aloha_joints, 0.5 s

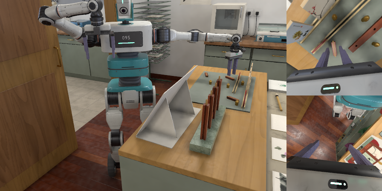R joints 131 38 -96 110 -53 97 -107, 346 -136 328, 0 0 -100, 0 100 0, 128. L joints 105 132 -96 67 -101 90 -38, -28 763 57, 0 0 -100, 45 -89 0, 42. Torso joints 394. Base. Camera 1600 50 663, -91 3 -42, 4 100 -3
[1.825, 2.311, -1.683, 1.170, -1.758, 1.574, -0.663, 0.33, 2.291, 0.659, -1.672, 1.922, -0.919, 1.696, -1.865, 1.00, 0.394, 0.000, 0.000, 0.000]

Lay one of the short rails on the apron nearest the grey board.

[1.899, 2.311, -1.773, 1.138, -1.792, 1.516, -0.667, 0.01, 2.292, 0.658, -1.672, 1.920, -0.918, 1.697, -1.866, 1.00, 0.394, 0.000, 0.000, 0.000]
